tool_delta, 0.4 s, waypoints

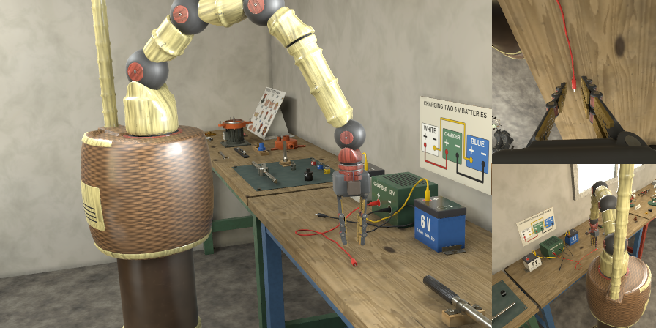R 255 567 1545, 0 100 -3, 100 0 2, 31. Base. Camera 643, -1 22 98, 100 6 0

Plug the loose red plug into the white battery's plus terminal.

R498499555500500500492 B500500500
